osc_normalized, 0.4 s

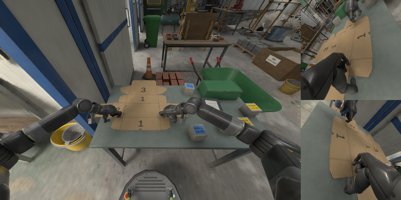R 459 -115 16, 0 0 -100, 50 86 0, 28, tips 16 17 107, 16 77 107, 6 43 75, -10 40 66, -21 39 60. L 460 246 16, 0 0 -100, -50 87 0, 28, tips 16 -17 107, 17 -77 108, 6 -44 74, -10 -40 66, -21 -39 59. Base. Head 0 45. Camera 94 1 600, 68 0 -73, 0 -100 0

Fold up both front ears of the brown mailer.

[0.000, 0.000, 0.000, 0.000, 0.000, 0.000, 0.41, 0.000, 0.000, 0.000, 0.000, 0.000, 0.000, 0.000, 0.000, 0.000, 0.000, 0.000, 0.000, 0.000, 0.000, 0.000, 0.000, 0.000, 0.000, 0.000, 0.000, 0.000, 0.57, 0.000, 0.000, 0.000, 0.019, 0.071, -0.034, 0.000, 0.000, 0.000, 0.000, 0.000, 0.000, 0.000, 0.000, 0.000, 0.000, 0.000, 0.000, 0.000, 0.000]
